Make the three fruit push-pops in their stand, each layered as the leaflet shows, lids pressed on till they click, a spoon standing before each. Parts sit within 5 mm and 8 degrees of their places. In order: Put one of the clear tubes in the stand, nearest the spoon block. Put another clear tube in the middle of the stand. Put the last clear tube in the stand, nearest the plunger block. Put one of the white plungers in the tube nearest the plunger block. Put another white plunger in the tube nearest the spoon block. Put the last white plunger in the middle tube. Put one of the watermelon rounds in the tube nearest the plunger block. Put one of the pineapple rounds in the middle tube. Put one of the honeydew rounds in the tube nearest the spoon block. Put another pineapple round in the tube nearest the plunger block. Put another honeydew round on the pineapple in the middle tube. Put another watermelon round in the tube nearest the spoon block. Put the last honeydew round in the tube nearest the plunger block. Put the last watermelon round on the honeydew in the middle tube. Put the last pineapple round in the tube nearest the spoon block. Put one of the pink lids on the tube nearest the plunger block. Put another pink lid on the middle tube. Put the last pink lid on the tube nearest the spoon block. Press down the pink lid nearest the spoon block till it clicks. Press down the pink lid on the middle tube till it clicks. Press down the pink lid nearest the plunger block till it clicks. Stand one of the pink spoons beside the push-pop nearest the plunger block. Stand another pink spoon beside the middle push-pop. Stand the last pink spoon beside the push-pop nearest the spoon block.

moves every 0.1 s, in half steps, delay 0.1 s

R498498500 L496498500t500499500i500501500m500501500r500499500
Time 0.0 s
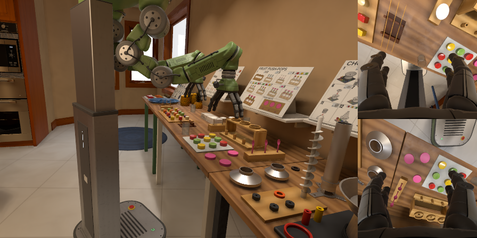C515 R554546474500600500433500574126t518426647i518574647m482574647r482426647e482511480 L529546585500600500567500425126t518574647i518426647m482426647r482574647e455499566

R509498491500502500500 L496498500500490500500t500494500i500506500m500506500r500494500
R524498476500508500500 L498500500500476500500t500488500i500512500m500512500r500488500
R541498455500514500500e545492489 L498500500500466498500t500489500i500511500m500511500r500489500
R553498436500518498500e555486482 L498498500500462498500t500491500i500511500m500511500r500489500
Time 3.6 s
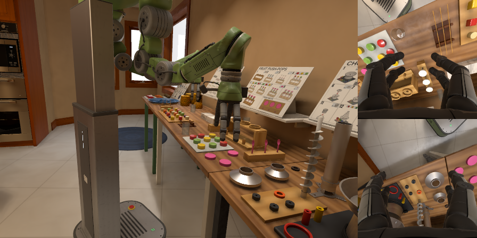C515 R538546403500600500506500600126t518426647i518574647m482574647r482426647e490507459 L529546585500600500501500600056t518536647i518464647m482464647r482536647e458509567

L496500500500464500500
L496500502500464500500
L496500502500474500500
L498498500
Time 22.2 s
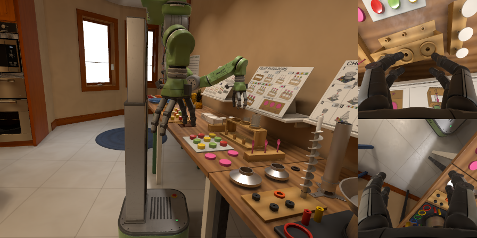C515 R499546406500600500565500576126t518426647i518574647m482574647r482426647e495507479 L594553560510599497495504600056t519536646i518464646m482464646r482535646e525523588

L463518605501504494500
L466520606501504494500
L469520606500504496500
L470522605500502496500
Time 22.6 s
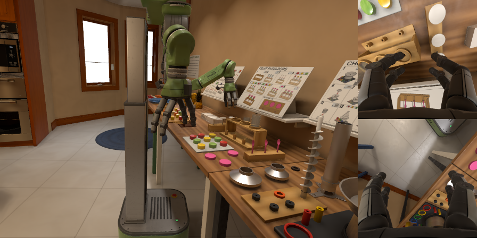C515 R499546406500600500565500576126t518426647i518574647m482574647r482426647e495507479 L587557582515599496498505600056t519536646i518464646m482464646r482535646e512530599

L473524606501502494500
L484528604500504493500
L497530602500504493500
L517532589
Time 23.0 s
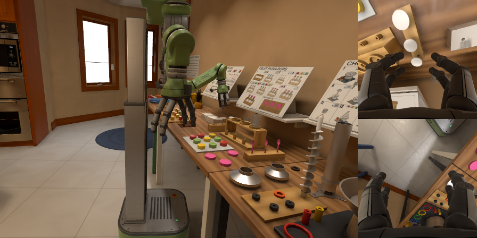C515 R498546406500600500565500576126t518426647i518574647m482574647r482426647e495507479 L583563605520598494501506600056t519536646i518464646m482464646r482535646e502534606

L538534573501500497500
L556536557
L566536543
L573532531
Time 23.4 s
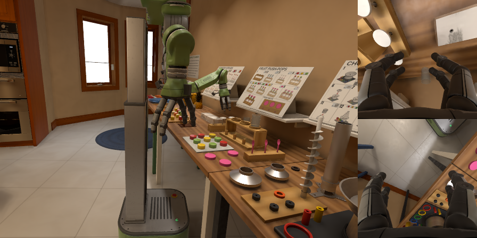C515 R498546406500600500565500576126t518426647i518574647m482574647r482426647e495507479 L592570620521598493502506600056t519536646i518464646m482464646r482535646e506535610

L576530525
L576528522
L572522520
L566516517
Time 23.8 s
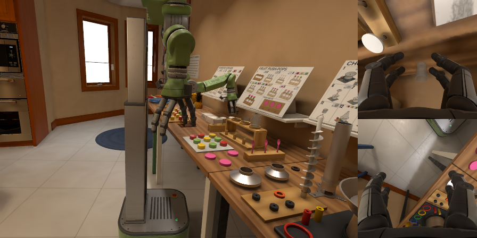C515 R499546406500600500565500576126t518426647i518574647m482574647r482426647e495507479 L609577625520598494502506600056t519536646i518464646m482464646r482535646e520531613

L561512513
L558508512
L556504514
L548502512
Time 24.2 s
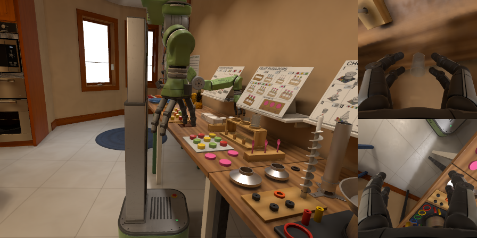C515 R499546406500600500565500576126t518426647i518574647m482574647r482426647e495507479 L622580629521598494502506600056t519536646i518464646m482464646r482535646e533525616

L538500507
L525500503e525474503
L514498503e516480502
L504498502
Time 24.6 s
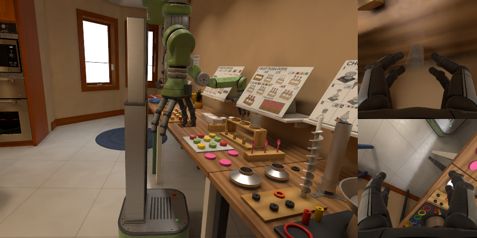C515 R499546406500600500565500576126t518426647i518574647m482574647r482426647e495507479 L630581630521598494501506600056t519536646i518464646m482464646r482535646e541518618

hold
hold
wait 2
L500500500
L499500498
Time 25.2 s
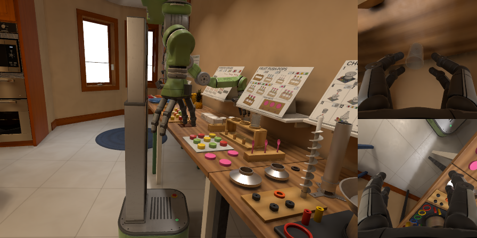C515 R499546406500600500565500576126t518426647i518574647m482574647r482426647e495506479 L631581630521598494501506600056t519536646i518464646m482464646r482535646e542517618

hold
hold
hold
L508508495
L518518488
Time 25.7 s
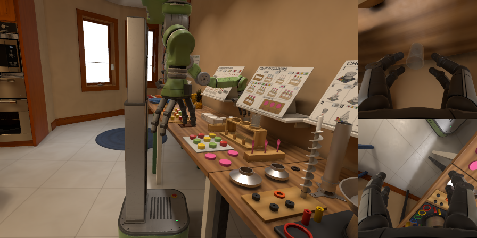C515 R499546406500600500565500576126t518426647i518574647m482574647r482426647e495506479 L631581630521598494502506600056t519536646i518464646m482464646r482535646e542517618

L518526491
L511528495t500498501i500502501m500502501r500498501
L503522498t500498500i500504500m500504500r500496500
L500512500t500493500i500510499m500510499r500490499
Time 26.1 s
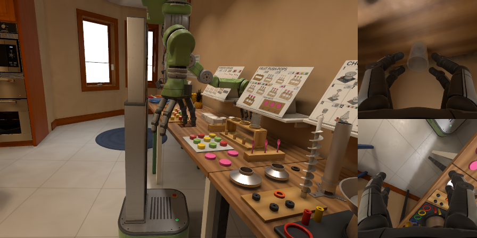C515 R499546406500600500565500576126t518426647i518574647m482574647r482426647e495506479 L635586628521598494501506600055t519536646i518464646m482464646r482535646e546513617

L498506501t500498500i500502500m500502500r500498500
Lt500501500i500498500m500498500r500502500
Li500496501
Lt500497500i500503500m500503500r500497500
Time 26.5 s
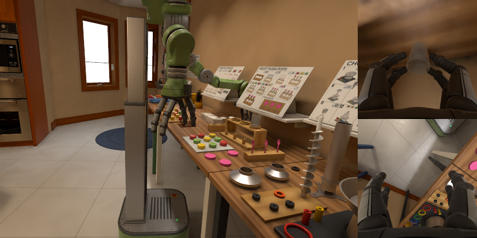C515 R498546406500600500565500576126t518426647i518574647m482574647r482426647e495506479 L635588628521598494502506600047t519532646i518469646m482469646r482531646e547512617

Lt500490500i500510500m500510500r500490500
Lt500488500i500512500m500512500r500489500
Li500508500m500508500
Lt500498499i500505499m500504499r500496499
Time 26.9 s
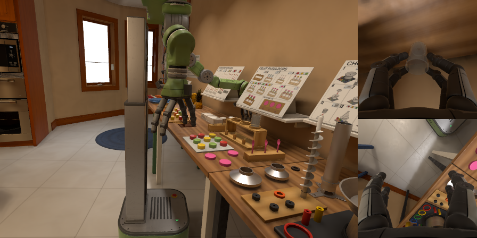C515 R499546406500600500565500576126t518426647i518574647m482574647r482426647e495506479 L635588628521598494501506600034t519525647i518475647m482475647r482525646e547512617

Lt500494497i500511496m500511496r500489496
Lt500490496i500516494m500516494r500484494
Lm500514495r500485495
hold
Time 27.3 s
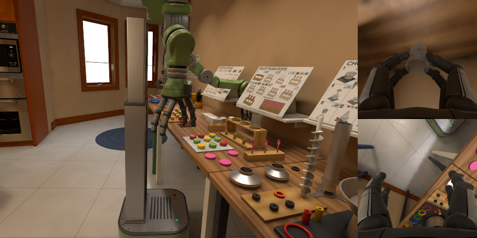C515 R499546406500600500565500576126t518426647i518574647m482574647r482426647e495506479 L635588628521598494501506600032t519524646i518477646m482477646r482524646e547512617

hold
L487484501
L469470501t499491497
L443470501
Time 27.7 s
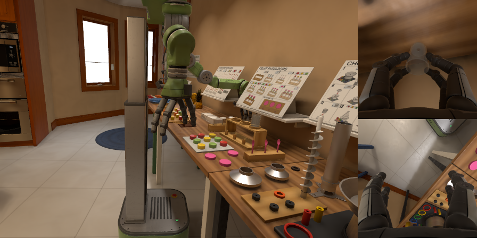C515 R499546406500600500565500576126t518426647i518574647m482574647r482426647e495506479 L633586628521598494501506600031t519524646i518477646m482477646r482524646e546514617

L422476498
L413474494
L411466491
L409458485
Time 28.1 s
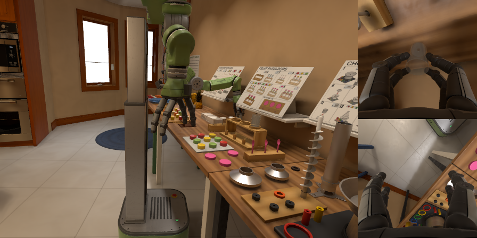C515 R498546406500600500565500576126t518426647i518574647m482574647r482426647e495506479 L617580627522597494501505600031t519524646i518477646m482477646r482524646e530525615

L408452479
L407448477
L409446473
L414446463
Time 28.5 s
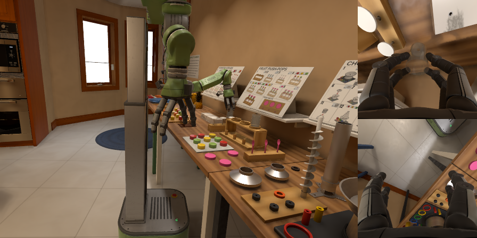C515 R499546406500600500565500576126t518426647i518574647m482574647r482426647e495506479 L597569622523597495501505600031t519524646i518477646m482477646r482524646e513532612

L424446449499502503500
L447452429499506498500
L470458413497512495500
L489464402497514495500
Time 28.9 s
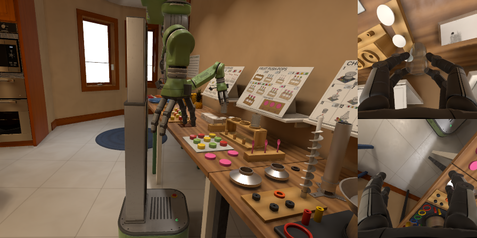C515 R498546406500600500565500576126t518426647i518574647m482574647r482426647e495506479 L584558609524597494504505600031t519524646i518477646m482477646r482524646e502533608

L506470399496514493500
L516478396495514492500
L522482398495516492500
L526484397496516493500
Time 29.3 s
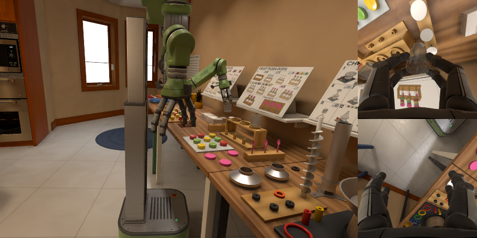C515 R499546406500600500565500576126t518426647i518574647m482574647r482426647e495506479 L586552587529595489515507599031t519524646i518477646m482477646r482524646e502533604

L531488397496514493500
L536494401495512492500
L540500403496512491500
L541504409496512491500
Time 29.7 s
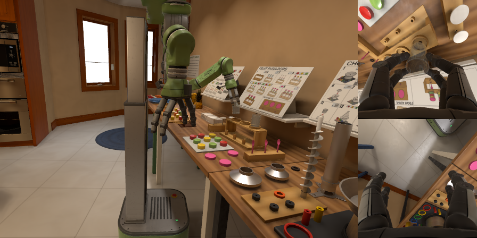C515 R499546406500600500565500576126t518426647i518574647m482574647r482426647e495506479 L593550564532593484525508597031t519524646i518477646m482477646r482524646e510532598

L540508419495512492500
L530514443496508493500
L514518467
L505518485
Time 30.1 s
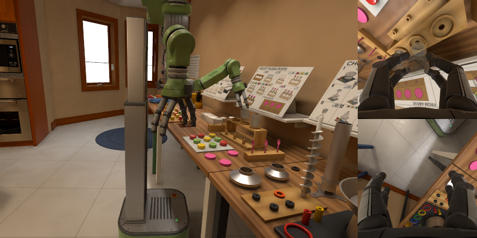C515 R499546406500600500565500576126t518426647i518574647m482574647r482426647e495506479 L601553549535592481532508595031t519524646i518477646m482477646r482524646e516530591

L500512496
L498506501
hold
hold
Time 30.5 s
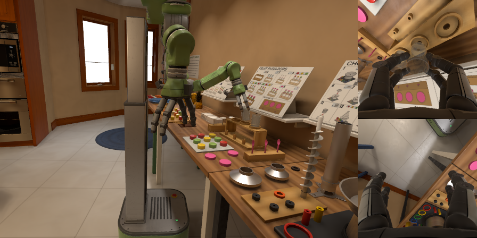C515 R498546406500600500565500576126t518426647i518574647m482574647r482426647e495506479 L601555548536591480532508594031t519524646i518477646m482477646r482524646e516530591

hold
L498506501
L497514502
L497514502
L497510502
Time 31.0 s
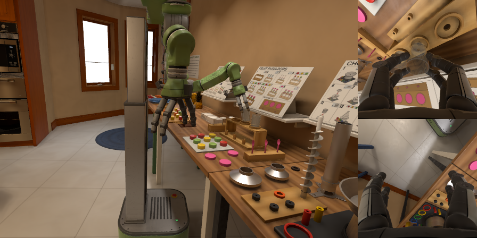C515 R499546406500600500565500576126t518426647i518574647m482574647r482426647e495506479 L601557547536591480532508594031t519524646i518477646m482477646r482524646e516531591

L495504503
L493500504
L493498504
L495498503501502502500m500512497r500485495
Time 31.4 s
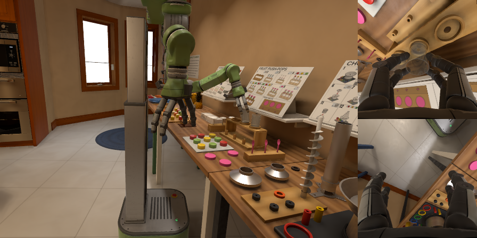C515 R499546406500600500565500576126t518426647i518574647m482574647r482426647e495506479 L601558548536591480532508594031t519524646i518477646m482477646r482524646e515531592

L503500501504502509500
L509502496509500518500
L515502493512500523500
L516502492511500524500
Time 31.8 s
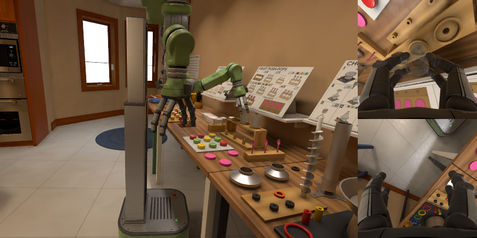C515 R498546406500600500565500576126t518426647i518574647m482574647r482426647e495506479 L601559548529594483532507595031t519524646i518477646m482477646r482523646e519529589

L511502495
L503500501502500503500
L497498502
hold
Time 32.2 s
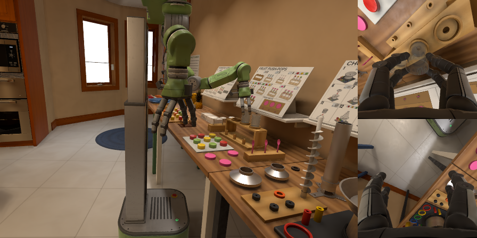C515 R499546406500600500565500576126t518426647i518574647m482574647r482426647e495506479 L604560546518598488531505595031t519524646i518477646m482477646r482523646e527524586

hold
hold
L498504501
L498508501
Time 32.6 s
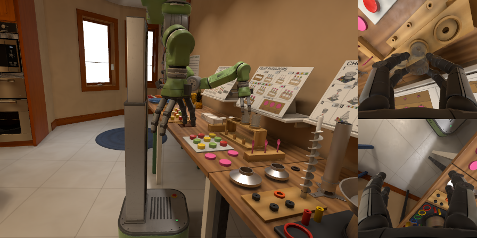C515 R498546406500600500565500576126t518426647i518574647m482574647r482426647e495506479 L604560546519598488531505595031t519524646i518477646m482477646r482523646e526524586

L498508501
Lt500493498i500511497m500510497r500489497
L499500503t500498499i500504499m500503499r500496499
Lt500501500i500499500m500499500r500501500
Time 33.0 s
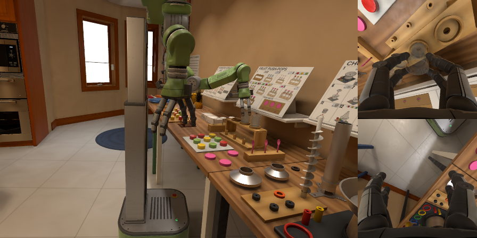C515 R499546406500600500565500576126t518426647i518574647m482574647r482426647e495506479 L604561546519598489531505595032t519524646i518476646m482476646r482524646e526524586

Lt500501500i500499500m500499500r500501500
Lt500502500i500498500m500498500r500502500
Lt500502500i500498500m500498500r500502500
Lt500506500i500494500m500493500r500506500
Lt500506500i500494500r500506500
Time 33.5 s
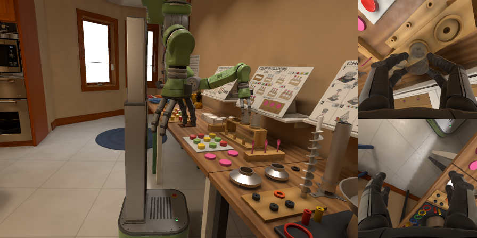C515 R499546406500600500565500576126t518426647i518574647m482574647r482426647e495506479 L604561546519598488531505595037t519527646i518474646m482474646r482526646e526524586

Li500495500r500505500
hold
hold
Lt500500501
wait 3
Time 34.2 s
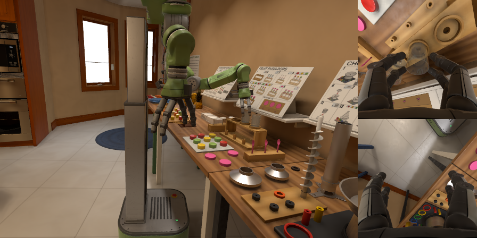C515 R499546406500600500565500576126t518426647i518574647m482574647r482426647e495506479 L604561546519598488531505595049t519533647i518468646m482468646r482532646e526524586

L497474502t500503500i500497500m500497500r500503500
L494450506501498502500r500504500
L489454526502494506500m500497500
L479474552504488509500
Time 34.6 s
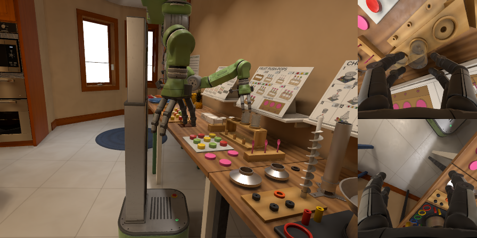C515 R499546406500600500565500576126t518426647i518574647m482574647r482426647e495506479 L603555547518598489530505595054t519535647i518465646m482465646r482535646e527523586

L469492577507482515500
L464504595509478518500
L461510602509478521500
L462514603509478521500
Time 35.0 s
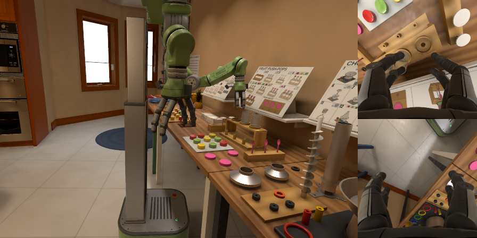C515 R499546406500600500565500576126t518426647i518574647m482574647r482426647e495506479 L597554565509600495516503599055t519535647i518465646m482464646r482536646e525523591

L463518605507478515500
L466522606505478508500
L466524606502480503500
L469526606501480502500
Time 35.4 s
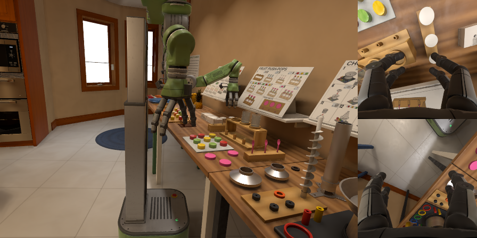C515 R499546406500600500565500576126t518426647i518574647m482574647r482426647e495506479 L589558587501600499500501600055t519535647i518465646m482464646r482536646e519523599

L469530606501480502500
L470530605503482501500
L470526605503482501500
L469524603501482502500
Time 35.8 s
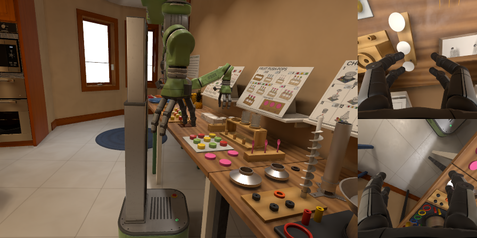C515 R499546406500600500565500576126t518426647i518574647m482574647r482426647e495506479 L583564610501600499486501599055t519535647i518465646m482464646r482536646e511528606

L468522604501482502500
L466518606503482501500
L466514606503482501500
L466512606502482499500
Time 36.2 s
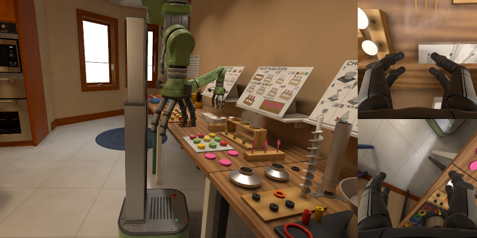C515 R499546406500600500565500576126t518426647i518574647m482574647r482426647e495506479 L576568632500600499473501596055t519535647i518465646m482464646r482536646e507530611

L466510606502482499500
L466508606503482501500
L466508606501484502500
L466506606501484502500
